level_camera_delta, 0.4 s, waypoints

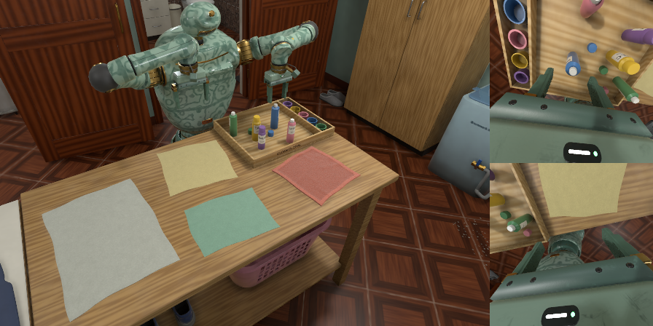R -201 585 1070, 0 100 0, -85 0 -53, 110. L 140 635 1195, 1 100 -1, -84 0 -54, 66. Base. Camera 795, 0 64 77, 100 0 0

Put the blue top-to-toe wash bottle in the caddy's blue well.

R500500500 L499516499500500500495 B500500500
